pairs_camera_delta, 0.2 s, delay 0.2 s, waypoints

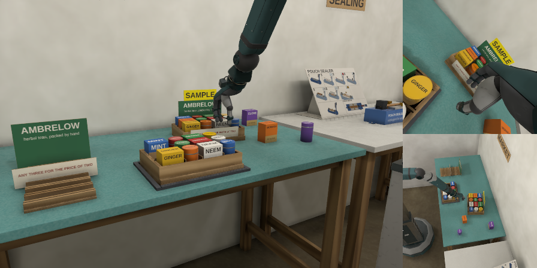R 79 -49 1033, 6 96 27, -49 -21 84, 51, tips 15 14 124, 21 80 125, 4 80 125. Base. Camera 322, 0 -97 -25

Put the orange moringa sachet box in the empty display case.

position x=+0 y=+0 z=+0 rotation rx=-0.1 ry=+0.0 rz=+0.1 grip=+1 thumb thumb_x=+0 thumb_y=+0 thumb_z=+0 index index_x=+0 index_y=+0 index_z=+0 middle middle_x=+0 middle_y=+0 middle_z=+0 | base forward=-105 left=+0 turn_left=-0.4
